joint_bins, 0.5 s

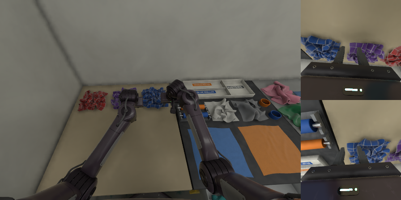R joints 25 -1 -11 82 -31 -85 39, 619 -107 875, 35 4 -94, -5 100 2, 34. L joints 19 3 -29 92 27 -83 6, 594 97 882, 46 3 -89, -7 100 0, 34. Torso joints 757. Base. Head 0 49. Camera 133 0 1465, 66 0 -75, 0 -100 0

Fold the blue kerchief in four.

154 130 122 81 136 143 121 73 165 131 68 75 159 162 164 67 128 128 128 128 128 128
